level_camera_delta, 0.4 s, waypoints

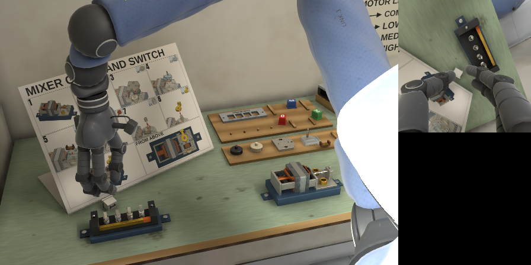R -224 575 805, 1 100 -3, -33 -3 -94, 25, tips 0 -30 176, 15 11 178, -15 26 178. Base. Camera 662, -2 50 87, 100 5 0

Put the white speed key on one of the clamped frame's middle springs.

R496531517503517501499t500500501i500500500m500500500 B500500500
